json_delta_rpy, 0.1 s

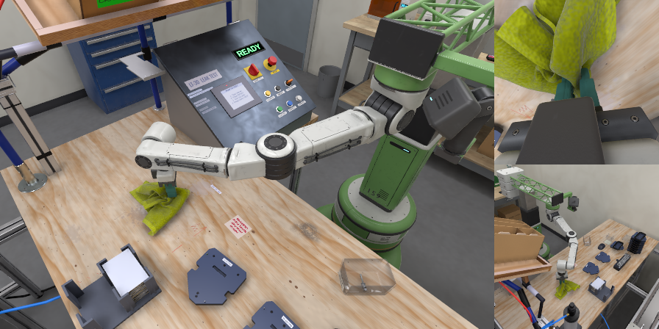R 852 -392 951, 1 0 -100, -60 -80 -1, 15. Camera 1117 239 1701, -50 -52 -70, -73 69 1

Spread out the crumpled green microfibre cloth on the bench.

{"arm": {"position": {"x": -0.9, "y": 1.6, "z": 0.8}, "grip": 0.08}}
